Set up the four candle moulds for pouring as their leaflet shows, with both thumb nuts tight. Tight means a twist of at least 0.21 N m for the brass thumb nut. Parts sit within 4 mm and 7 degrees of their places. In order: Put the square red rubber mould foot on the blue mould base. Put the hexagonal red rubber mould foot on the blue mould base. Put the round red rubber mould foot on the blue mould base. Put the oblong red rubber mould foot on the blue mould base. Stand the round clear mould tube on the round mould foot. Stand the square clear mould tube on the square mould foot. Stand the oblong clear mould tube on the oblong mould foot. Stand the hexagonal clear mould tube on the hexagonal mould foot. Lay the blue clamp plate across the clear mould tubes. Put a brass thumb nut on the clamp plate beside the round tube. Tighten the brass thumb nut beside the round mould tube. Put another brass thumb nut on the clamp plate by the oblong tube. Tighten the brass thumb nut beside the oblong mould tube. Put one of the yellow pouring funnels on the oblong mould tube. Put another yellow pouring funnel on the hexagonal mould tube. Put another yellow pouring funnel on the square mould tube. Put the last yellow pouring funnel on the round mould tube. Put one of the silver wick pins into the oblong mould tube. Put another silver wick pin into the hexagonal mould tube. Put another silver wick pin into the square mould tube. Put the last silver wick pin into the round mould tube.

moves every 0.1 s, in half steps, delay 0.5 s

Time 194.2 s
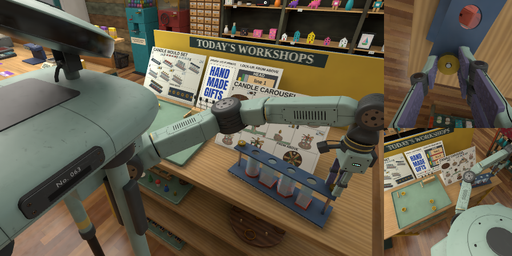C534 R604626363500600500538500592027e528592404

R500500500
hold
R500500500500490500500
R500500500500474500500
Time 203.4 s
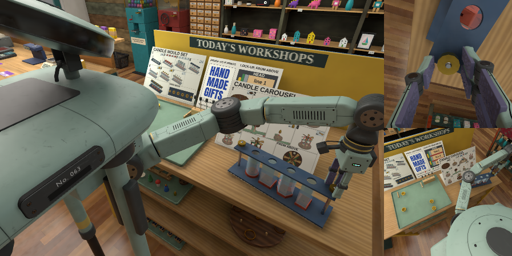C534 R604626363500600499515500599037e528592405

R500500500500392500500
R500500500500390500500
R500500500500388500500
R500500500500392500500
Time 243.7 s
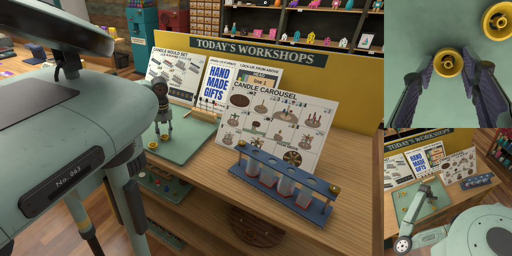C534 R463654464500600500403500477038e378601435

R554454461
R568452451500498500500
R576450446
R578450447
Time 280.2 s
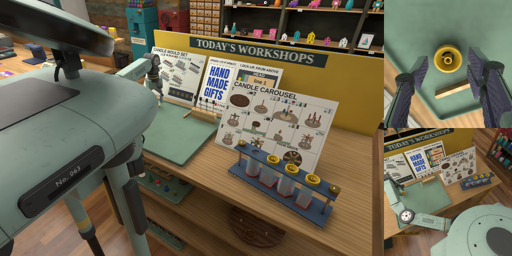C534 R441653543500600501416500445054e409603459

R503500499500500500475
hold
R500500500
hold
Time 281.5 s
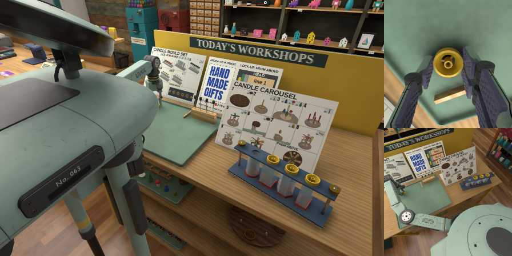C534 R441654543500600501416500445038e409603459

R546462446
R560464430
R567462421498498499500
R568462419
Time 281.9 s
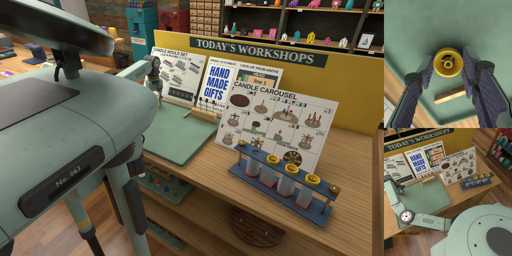C534 R442652541500600501416500445038e408602458

R569464417
R569464417497498501500
R569464417
R570466420
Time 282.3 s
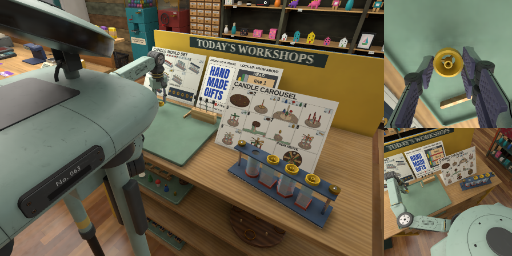C534 R453644529500600501416500445038e403597454

R572466416
R571468418498498499500
R572466416
R571470418
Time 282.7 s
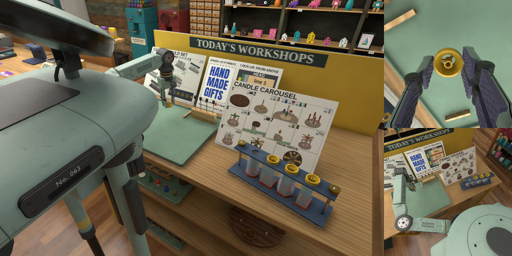C534 R467637512499600501417500444038e402591452

R571472418
R572474416498498499500
R574472416
R571474418
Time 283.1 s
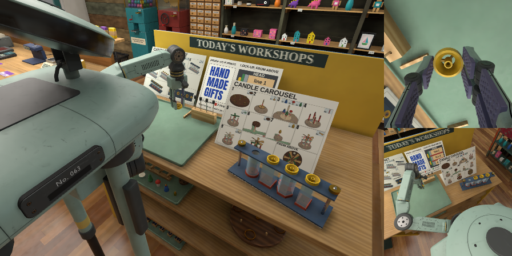C534 R482630494499600501418500443038e405586452

R572476416e557494518
R572480416498498499500e562498521
R572480416
R569480417e571490512
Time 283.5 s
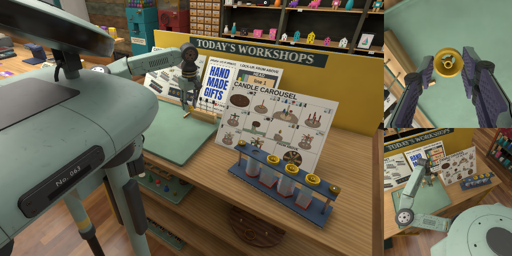C534 R497624476499600500418500442038e414580453

R573482415e579500514
R572486416500498500500e581492506
R573486415e589494504
R573486415e593502501
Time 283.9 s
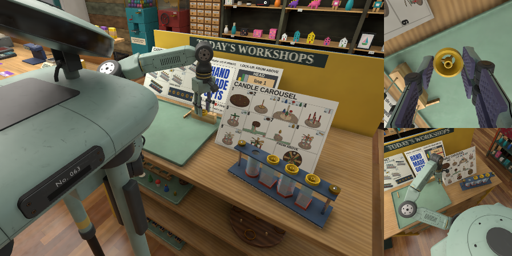C534 R513619459500600500419500441038e426576455

R573488415e592496492
R572496416499498497500e594502488
R572504416e598512488
R567514421e592510483
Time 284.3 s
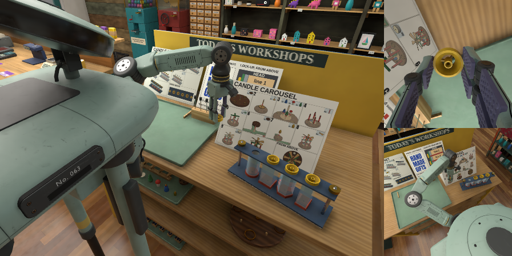C534 R528615441499600500419499441038e444575457

R560520430
R547530444
R532538463500498500500
R517536482
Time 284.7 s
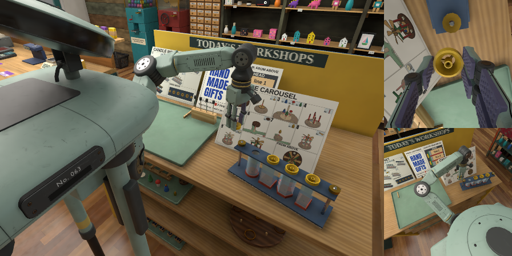C534 R543613422500600500420500440038e465576455

R508528490498500499500
R501514498
hold
hold
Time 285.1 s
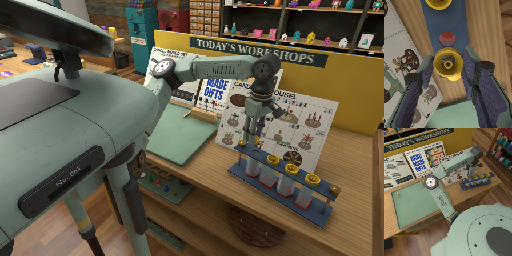C534 R555618409500600500420500440038e478577451

hold
R500502500
R500504500
R503508499
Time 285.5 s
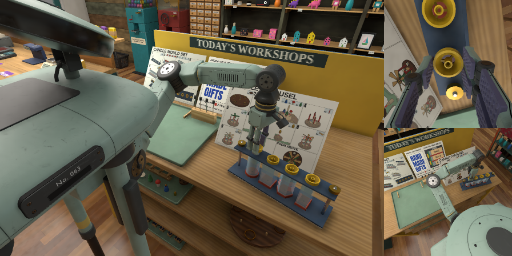C534 R556623407500600500420500439038e479578451

R502510501
R500510500
R500512500
R500512500
R500510500
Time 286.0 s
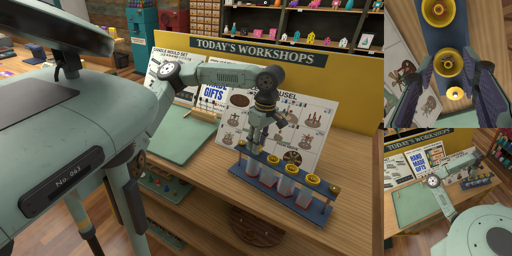C534 R556624407500600500420500440038e479579451

R502496501
hold
hold
hold
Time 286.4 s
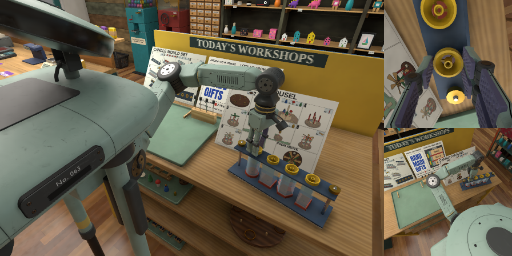C534 R556626407500600500420500439038e479580452

hold
hold
R498500499
R498502499
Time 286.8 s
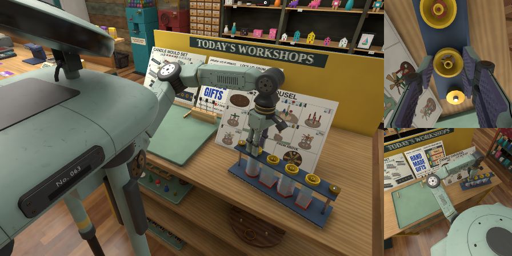C534 R557625407500600500420499440038e480579452

R498504499501500498500
R500506500
R500506500
R500506500
R500506500
R500504500
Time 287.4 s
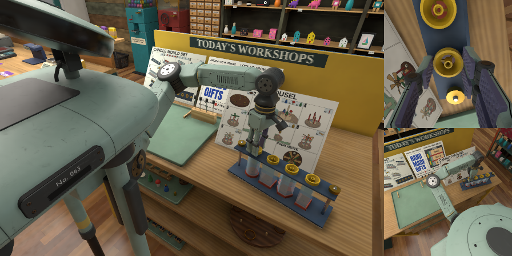C534 R556626407500600500420500440038e479579452

R500504500
hold
hold
R500500500
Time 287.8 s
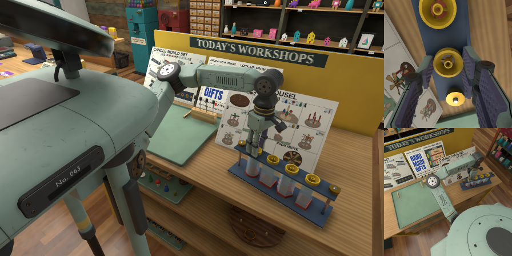C534 R556627407501600500420501440038e479580452

hold
hold
hold
R500500500500500500516
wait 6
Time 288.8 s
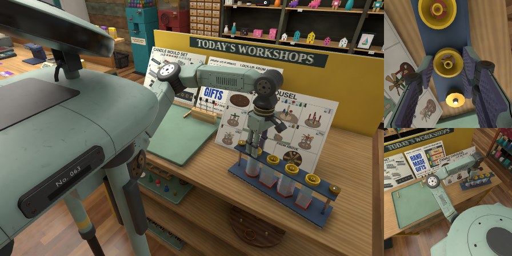C534 R556627407501600500420501440039e479580452

hold
hold
hold
R500494500
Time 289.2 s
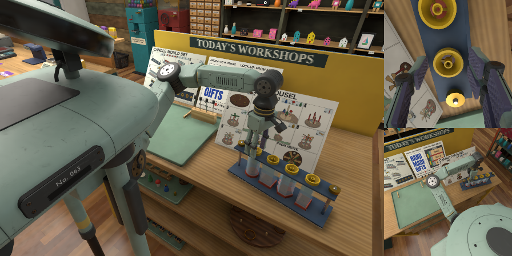C534 R556627407501600500420501440054e479580452

R500490500
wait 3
R495488504501500503500
R488474509
R468464525500496500500
R446464543500494500500
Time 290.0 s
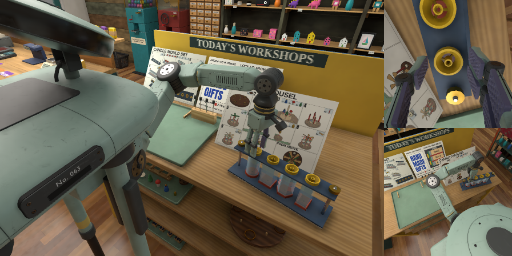C534 R556626407501600500420501439054e479579452

R429470557500494500500
R424476567500494500500
R422480574499492502500
R423480576499492502500
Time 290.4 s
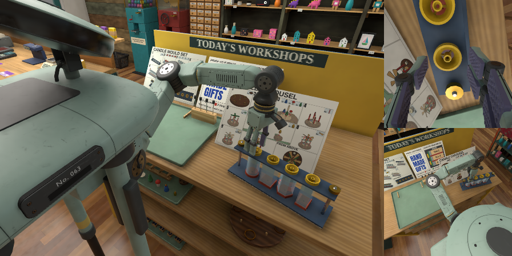C534 R554622408500600500420500439054e476578452

R429482582499492502500
R434484589501490503500
R444488597501490503500
R454490598502492501500
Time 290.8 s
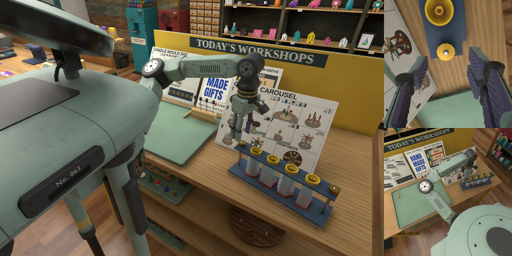C534 R539616421500600500424501436054e457578458

R464494606500492500500
R476496608500492500500
R490502609502490501500e489494496
R498504611502490501500e498480492
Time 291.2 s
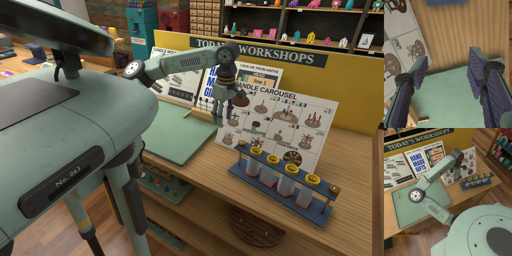C534 R525612439500600500428500431054e441581460

R505506610502492501500e515488497
R513508612502492501500
R520510605503492499500
R520512596503494499500
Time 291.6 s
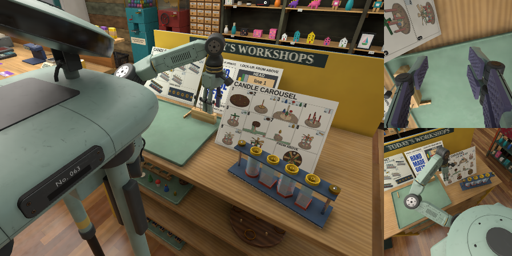C534 R518611461500600499432499426054e434583460

R517516576503496499500
R515522556503496499500
R510524535
R506522517
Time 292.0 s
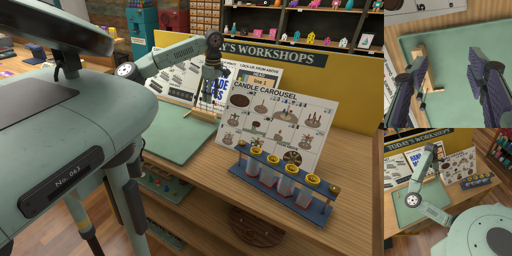C534 R519612484499600499437499422054e440583460

R503514506
R502506501
hold
hold
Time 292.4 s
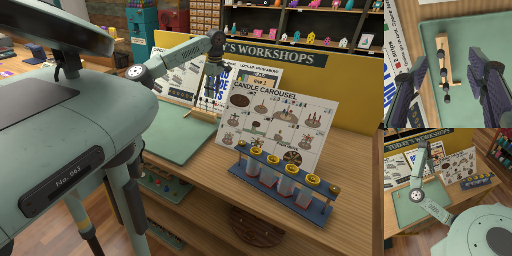C534 R522616499500600499440499420054e446585462

hold
hold
R500502500
R500504500
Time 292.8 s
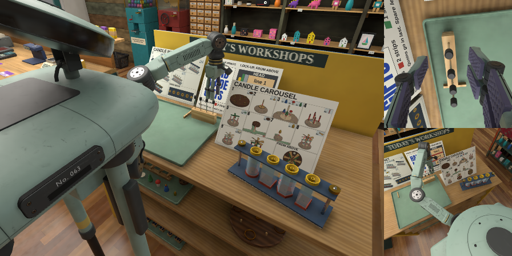C534 R523618500500600500440500420054e446586462

hold
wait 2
R501516498500498500474
R501532498
R500538500
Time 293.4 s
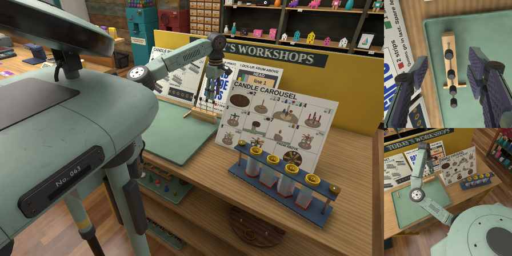C534 R523619500500600500440500420054e446586462

R500528500
R498518499
R500510500
R500506500
hold
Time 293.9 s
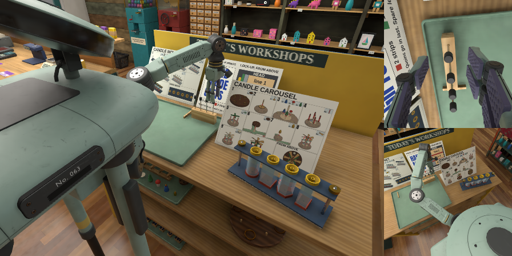C534 R523623500500600500441500419046e445589463

hold
hold
R500500500500500500472
hold
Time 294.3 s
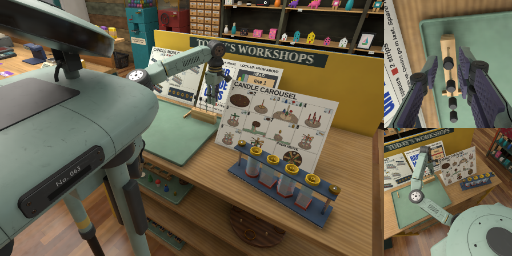C534 R523627500500600500441500420028e444590463

hold
hold
hold
hold
hold
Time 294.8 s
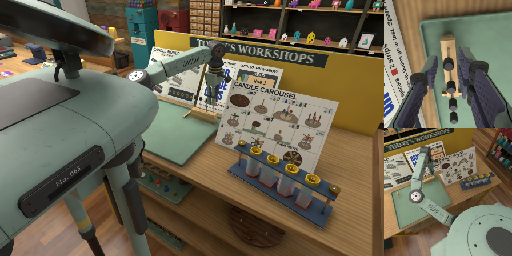C534 R523627500500600500441500420024e444590463

hold
hold
hold
hold
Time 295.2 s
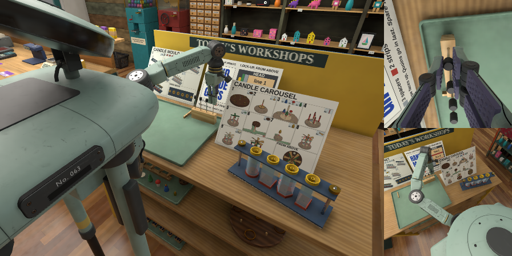C534 R523627500500600500441500420011e444590463

hold
R500480500
R500460500
R500436500
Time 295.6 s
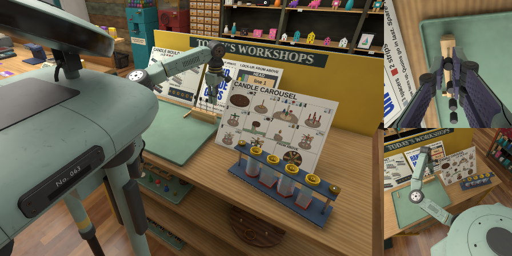C534 R523627500500600500441500420011e444590463

R501420498
R500404496
R499404486
R494434449
R490472412502498501500
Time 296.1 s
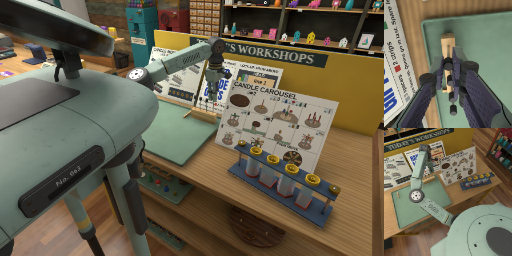C534 R522619500500600500441500419011e446586462

R489490393
R491494389
R494496391
R495496390497498501500
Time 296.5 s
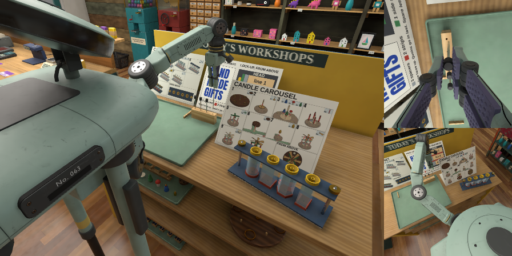C534 R522601495500600500441500420011e449577458

R498494389
R503494387497498501500
R509496389
R515496387
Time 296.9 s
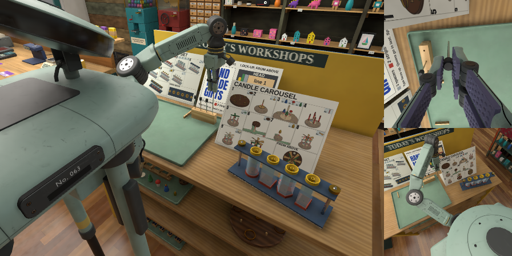C534 R520599472500600502441501419011e439574456

R523494389497498501500e534490496
R529494390e552498501
R538496395e564494497
R548494398498498499500e578498495
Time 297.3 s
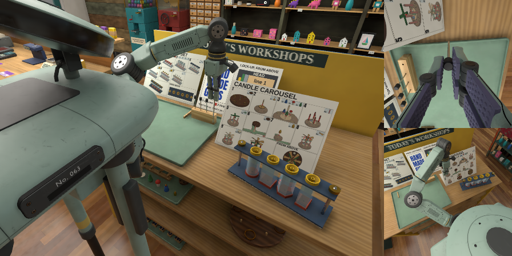C534 R521598449500600502442501418011e437570454

R556494403e590498491
R563494411e601506487
R572494416498498499500e600498476
R576494421e603502468
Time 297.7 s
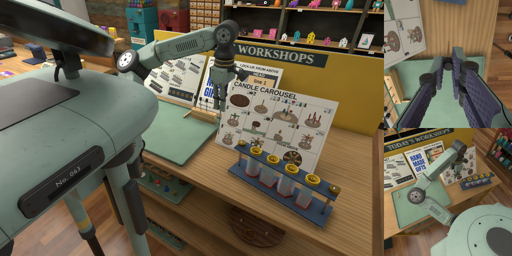C534 R527597426499600501443500418011e447568452

R581494428e604506462
R586494431e599502450
R590496438e588494441
R593496440501498498500
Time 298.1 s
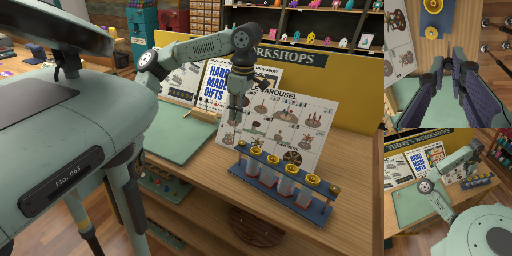C534 R540595407499600500444500417011e468567449

R595498445
R597500449499498497500
R593502453
R587500459
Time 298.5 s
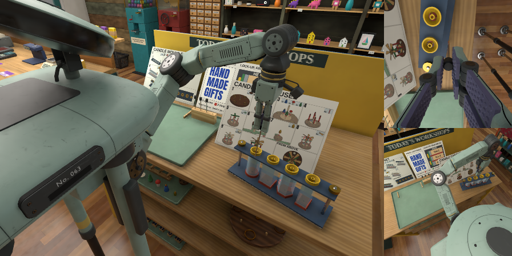C534 R558594392499600500444499417011e490567438

R574500466
R560502474
R542502482502498497500
R528500491
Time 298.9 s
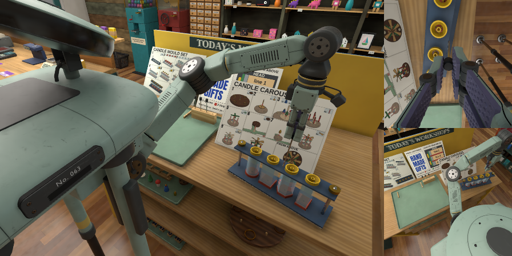C534 R578594381498600500446499416011e507568421

hold
R503500502
hold
hold
